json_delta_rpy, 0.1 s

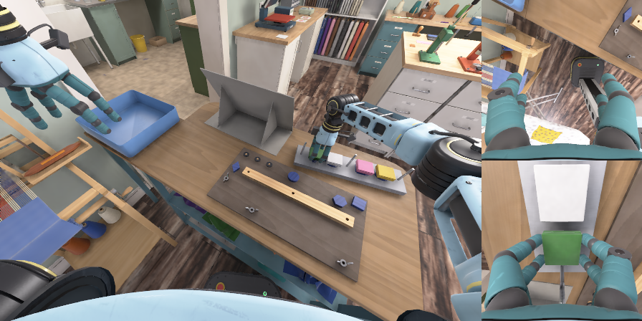R 612 -256 52, 0 -1 -100, -97 24 0, 51, tips 18 -33 131, 19 34 131, -19 34 131, -19 -34 131. L 363 360 363, 0 0 -100, 0 -100 0, 112, tips 19 66 131, 19 -66 131, -19 -66 131, -19 66 131. Base. Camera 129 9 572, 62 7 -78, 11 -99 0

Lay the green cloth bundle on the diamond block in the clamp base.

{"right": {"grip": 0.33, "thumb": {"thumb_x": 0.0, "thumb_y": -5.0, "thumb_z": 1.0}, "index": {"index_x": 0.0, "index_y": 6.0, "index_z": 1.0}, "middle": {"middle_x": 0.0, "middle_y": 6.0, "middle_z": 1.0}, "ring": {"ring_x": 0.0, "ring_y": -8.0, "ring_z": 1.0}}}
